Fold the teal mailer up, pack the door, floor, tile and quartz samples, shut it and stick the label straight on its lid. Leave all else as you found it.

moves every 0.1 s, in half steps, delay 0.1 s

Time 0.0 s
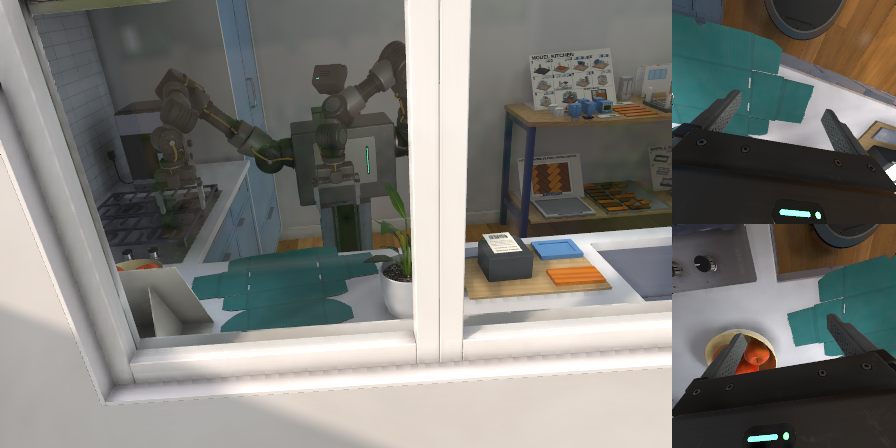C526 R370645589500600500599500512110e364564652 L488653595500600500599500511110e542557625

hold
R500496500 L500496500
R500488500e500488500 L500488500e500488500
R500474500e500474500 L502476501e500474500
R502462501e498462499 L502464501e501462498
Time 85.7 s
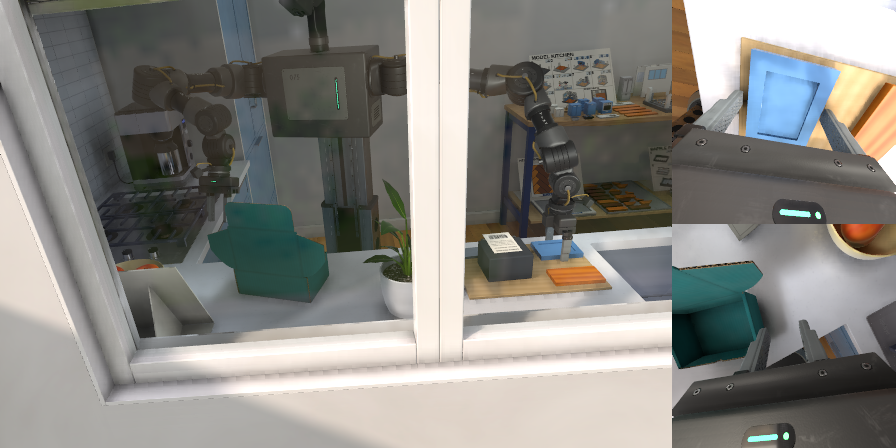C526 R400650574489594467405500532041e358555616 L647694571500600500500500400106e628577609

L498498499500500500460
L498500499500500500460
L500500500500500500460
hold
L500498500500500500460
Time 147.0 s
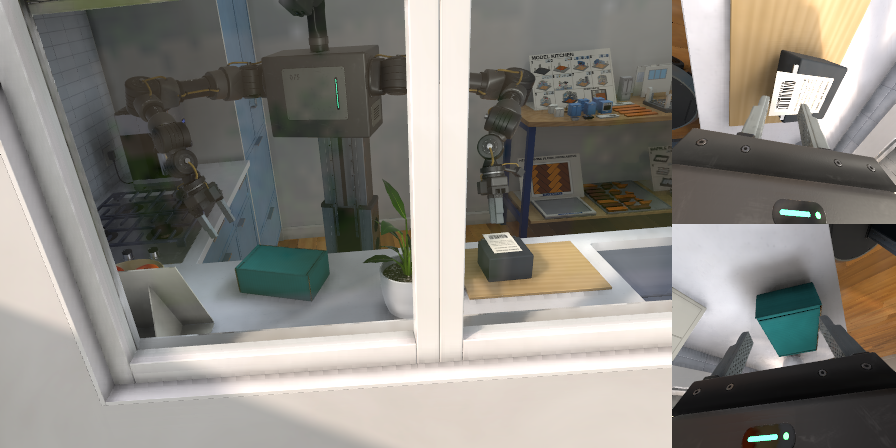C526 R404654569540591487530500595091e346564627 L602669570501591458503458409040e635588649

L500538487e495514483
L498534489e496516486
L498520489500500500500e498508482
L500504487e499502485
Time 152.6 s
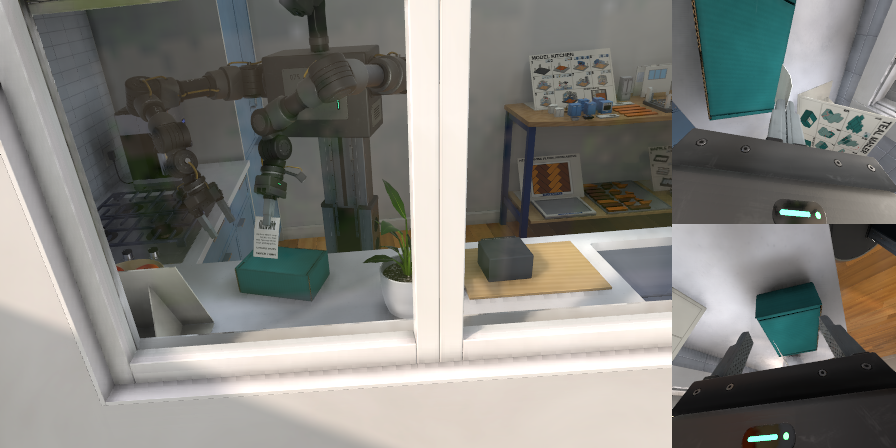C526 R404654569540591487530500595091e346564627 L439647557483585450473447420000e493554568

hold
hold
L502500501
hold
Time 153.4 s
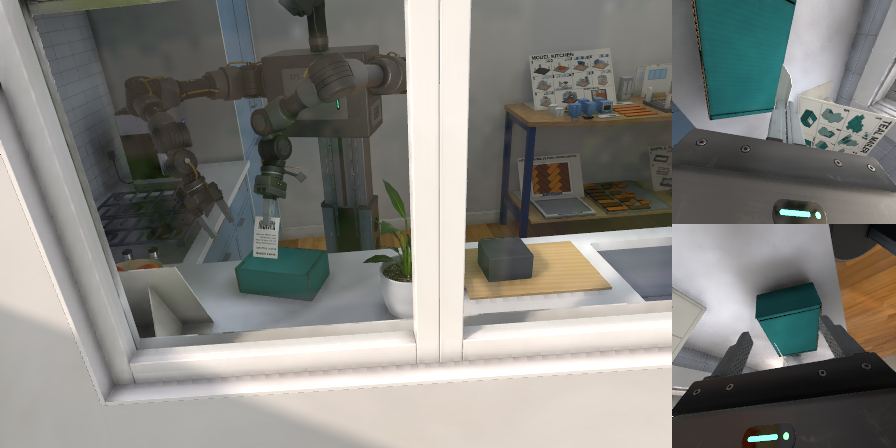C526 R404654569541591487530500595091e346564627 L438648556483584448473446420000e492555568

L498540493490498505500
L501528498495500502500
L505522510
L508520520
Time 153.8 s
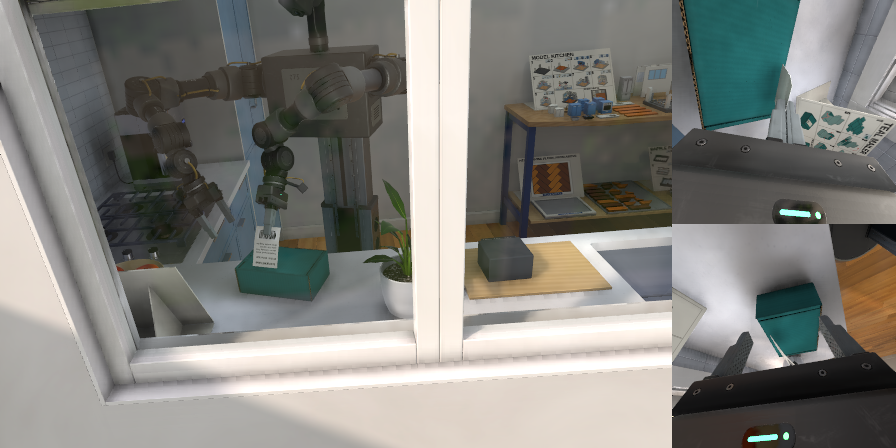C526 R404654569541591487530500595091e346564627 L438655556482581444475441423000e490561568

L508520526
L508522526504500499500
L508530524510500497500
L509538522512500496500e498518499
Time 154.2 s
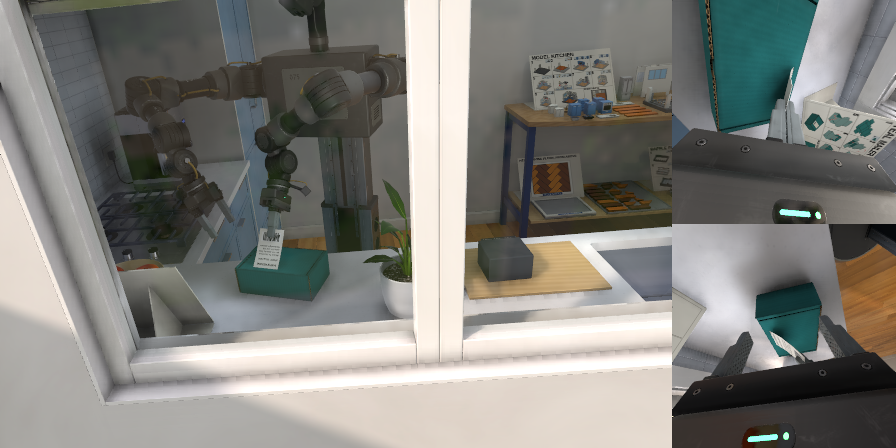C526 R404654570541591487530500595091e346564627 L440660561482583447474444421000e489565569

L508542520515500495500e501520498
L504538514517500493500
L503536510519500494500
L504534508521500495500
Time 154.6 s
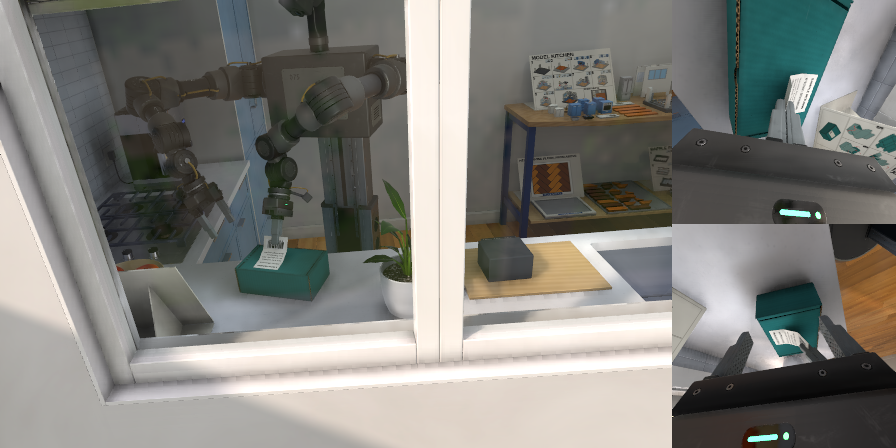C526 R404654569541591487530500595091e346564627 L441669564486589457472455415000e490569568

L502528507523500495500
L502520507524500493500
L502510505517500495500
L501504504507500498522
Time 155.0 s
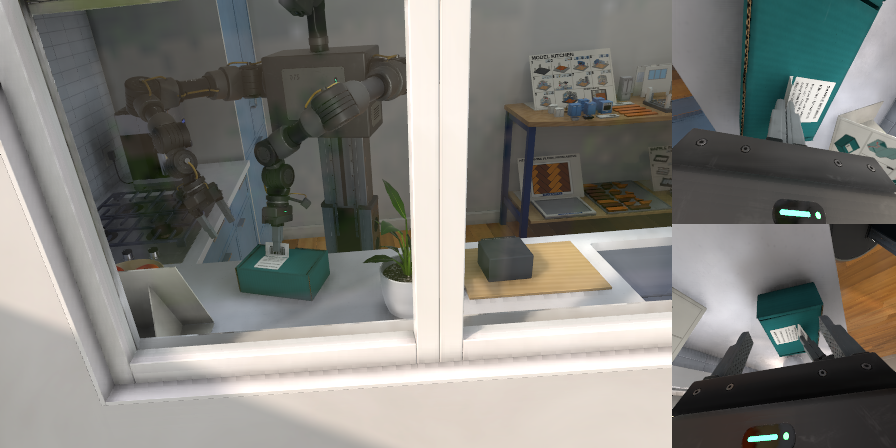C526 R404654569540591487530500595091e346564627 L441672565490595470470468410000e494572566

hold
hold
hold
L501500498503500499500
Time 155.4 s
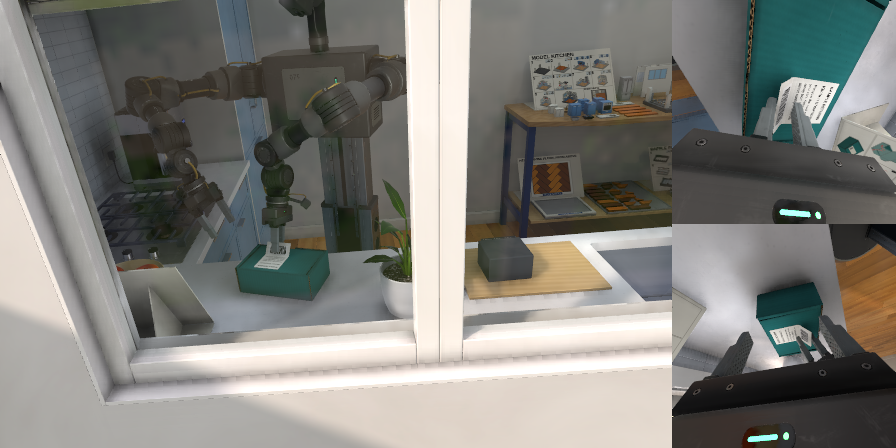C526 R404654569540591487530500595091e346564627 L441673566490595471470469410022e494572566

L500504494515500495500
L498508489527500490500
L497510490534500488500
L499516491533500490500
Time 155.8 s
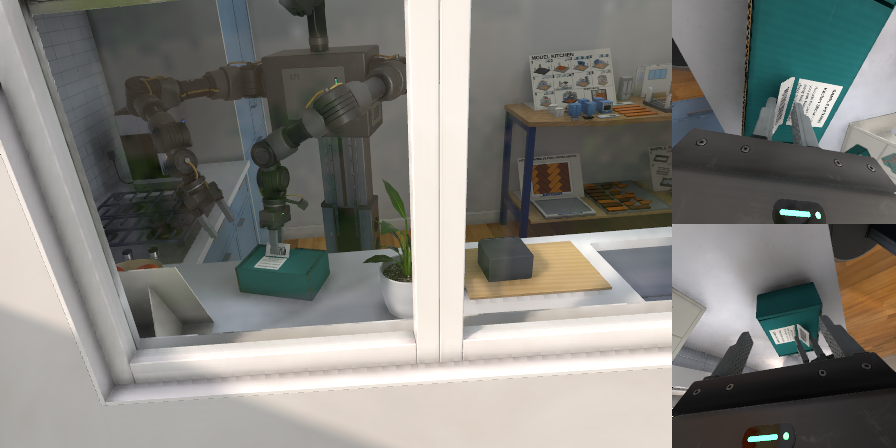C526 R404653570540591487530500595091e346564627 L441673565496599486469486406022e495573565

L498520493530500492500
L499524491526500492500
L499522496519500494500
L502520501510500497513
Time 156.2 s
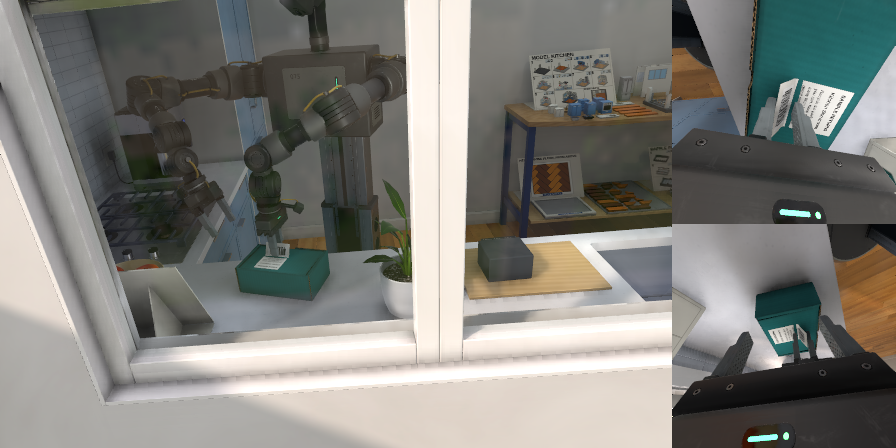C526 R404653570540591487530501595091e346564627 L441674566502600506468506405023e493576566

L502516505504500499500
L504512508502498501527
L506508513
L508508513501500498515
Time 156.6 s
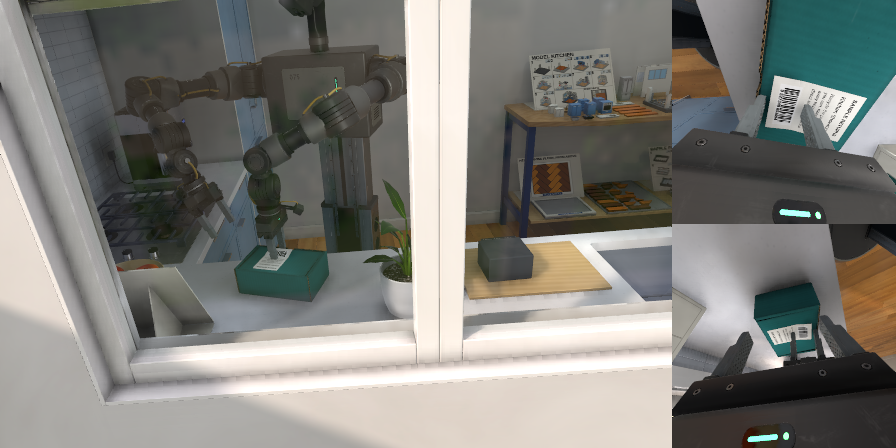C526 R404654570540591487530500595091e346564627 L441675567502600507469508405050e494576566

hold
hold
hold
L504508501
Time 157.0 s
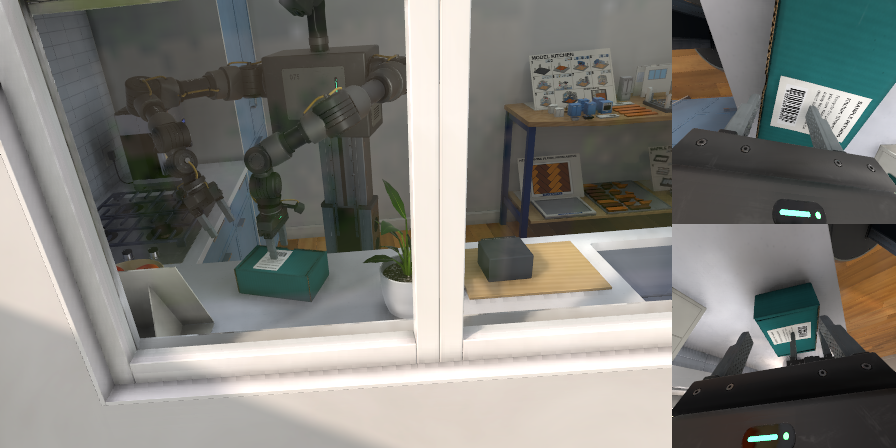C526 R404654570540591487530500595091e346564627 L442675569502600507469508405064e494576566

hold
L504506501
L502494501500500500500e504490499
L503484499496500501500e505480498
L503484499496500501500e503484497
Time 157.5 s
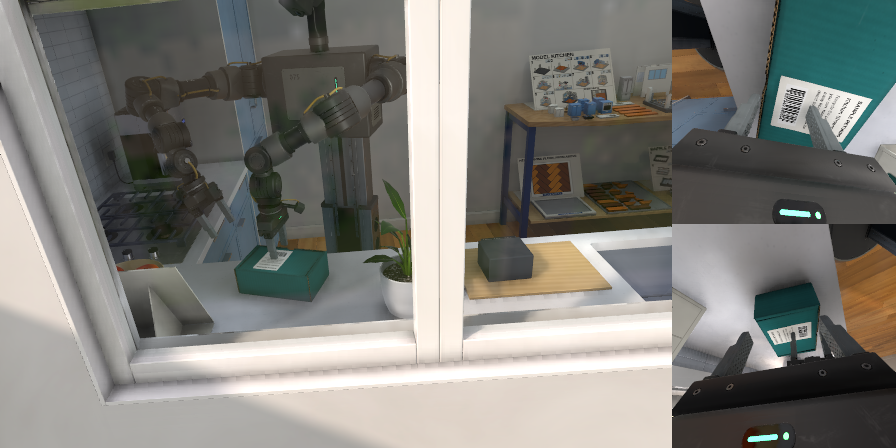C526 R404654569541591487530500595091e346564627 L442674569502600507469507405064e494575565

Le502490501
hold
hold
L500500500
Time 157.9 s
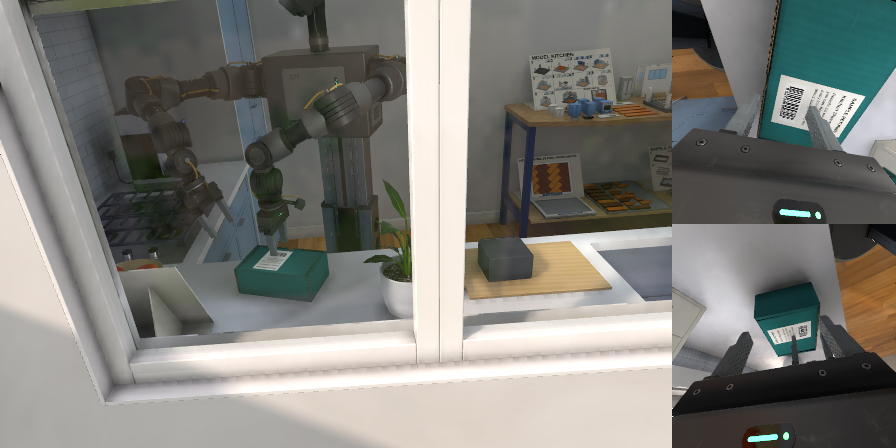C526 R404654570540591487530500595091e346564627 L442673569502600505469505405064e494573565

hold
hold
L502498501
hold
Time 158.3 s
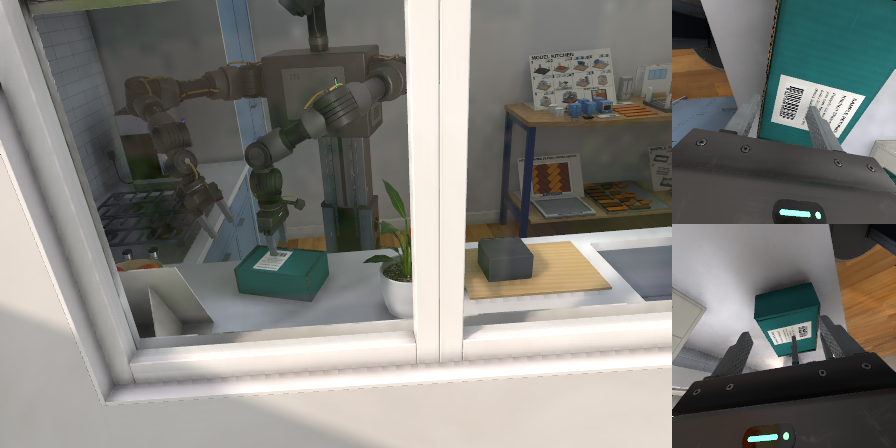C526 R404654569541591487530500595091e346564627 L442672568502600505469506405064e494573565

hold
hold
L492500474495500502520
L484502450488500504500
L484508450488500504500
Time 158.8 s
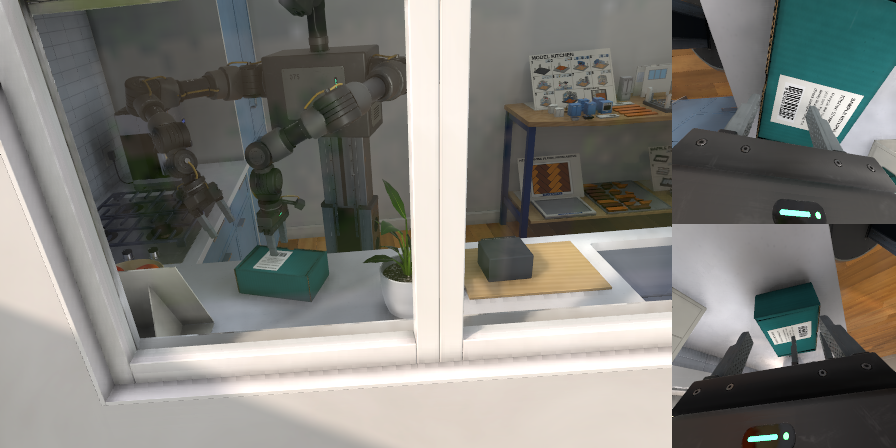C526 R404654569540591487530500595091e346564627 L441672565501600503469503405077e494573566

L488516466492500504500
L496518482496500501500
L500514494
L500510500
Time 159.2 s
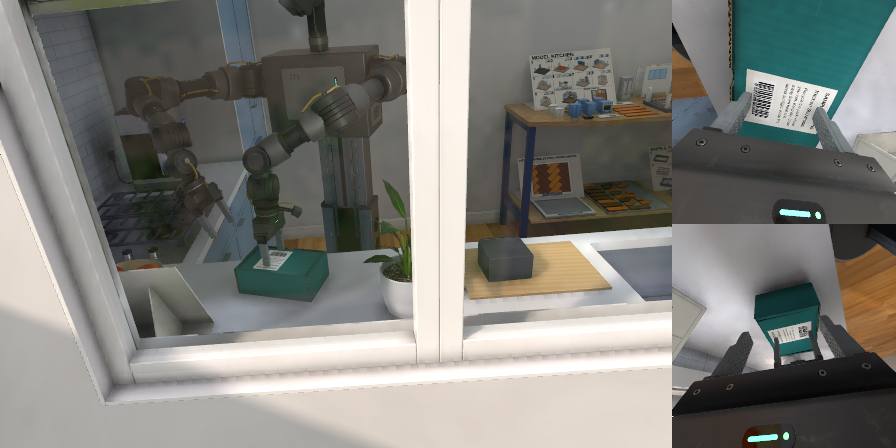C526 R404654569540591487530500595091e346564627 L439675559500600498469498405084e492575567

L499508502
L499498502
L499488502
L500486500
